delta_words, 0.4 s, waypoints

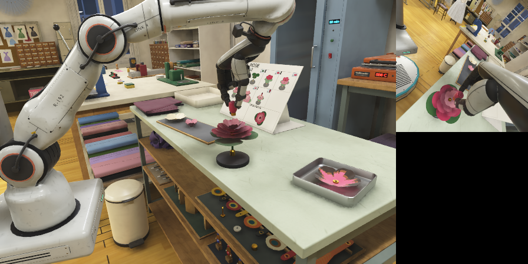R 98 191 789, 0 100 1, -58 0 81, 8, tips 22 47 176, 22 89 178, 10 64 89, -14 61 80, -31 59 72. Base. Camera 398, -2 34 94, 100 6 0

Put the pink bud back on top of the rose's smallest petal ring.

R left 6 down 13 away 3 ccw 2 tipleft 1 close 8t501508498i501493498m500500500r500500500l501499500 B500500500
